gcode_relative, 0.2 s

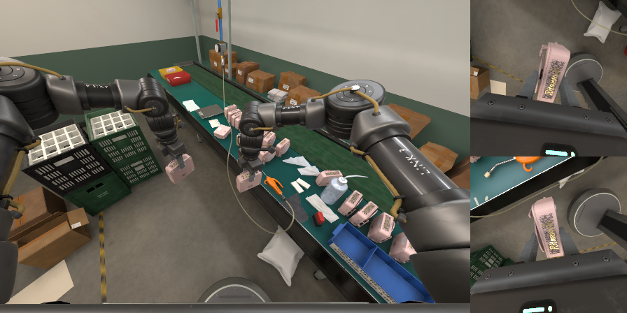R 547 -57 203, 0 0 -100, -89 -45 0, 41. L 563 236 264, 0 0 -100, -61 -79 0, 41. Base. Head 0 46. Camera 133 0 744, 70 0 -72, 0 -100 0

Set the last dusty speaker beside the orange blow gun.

T1 G91 G1 X0.0 Y0.0 Z0.0 A0.0 B0.0 C0.0 S35.3
T2 G91 G1 X0.0 Y0.0 Z0.0 A0.0 B0.0 C0.0 S35.3
M100 (base) 38.5 -0.3 -1.0
